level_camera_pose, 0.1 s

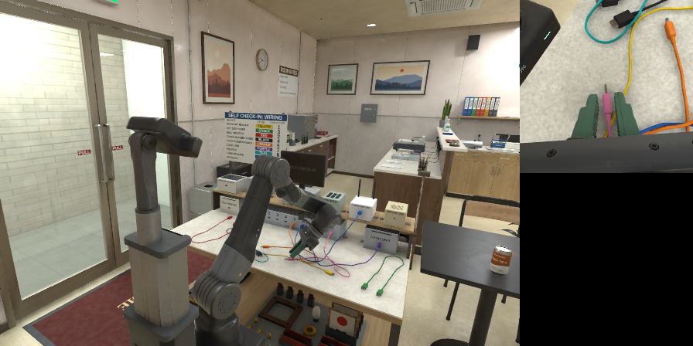R 152 623 1100, -64 76 0, 0 0 100, 19. Base. Camera 656, 0 24 97, 100 -2 0
R538656525436576500500500600019 B500500500

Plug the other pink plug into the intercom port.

R538659525436576499499500600019
